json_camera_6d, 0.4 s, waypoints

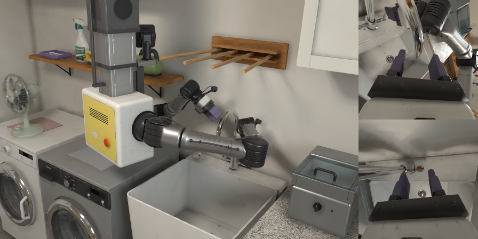R 343 132 1801, 17 60 78, 86 31 -42, 44. L 171 -17 1684, 70 71 1, 18 -17 -97, 55. Base. Camera 1766, 2 -94 -35
{"right": {"position": [0.343, 0.132, 1.801], "rotation": [0.490, -0.739, 0.462, 0.856, 0.307, -0.416], "gripper": 0.044}, "left": {"position": [0.171, -0.017, 1.684], "rotation": [0.691, -0.678, 0.249, 0.181, -0.171, -0.968], "gripper": 0.055}, "base": [0.000, 0.000, 0.000]}

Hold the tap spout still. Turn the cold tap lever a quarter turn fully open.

{"right": {"position": [0.354, 0.165, 1.838], "rotation": [0.493, -0.737, 0.462, 0.855, 0.311, -0.416], "gripper": 0.034}, "left": {"position": [0.208, 0.021, 1.684], "rotation": [0.693, -0.677, 0.247, 0.179, -0.170, -0.969], "gripper": 0.047}, "base": [0.000, 0.000, 0.000]}
